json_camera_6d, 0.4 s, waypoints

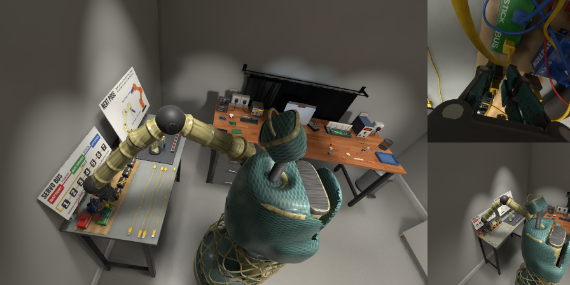R -569 298 1129, -12 47 88, -98 -17 -4, 21. Base. Camera 1140, 15 -70 -70
{"arm": {"position": [-0.569, 0.298, 1.129], "rotation": [-0.132, 0.866, -0.482, -0.984, -0.173, -0.041], "gripper": 0.021}, "base": [0.000, 0.000, 0.000]}

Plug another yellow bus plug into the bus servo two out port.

{"arm": {"position": [-0.566, 0.284, 1.113], "rotation": [-0.125, 0.862, -0.491, -0.985, -0.167, -0.043], "gripper": 0.021}, "base": [0.000, 0.000, 0.000]}
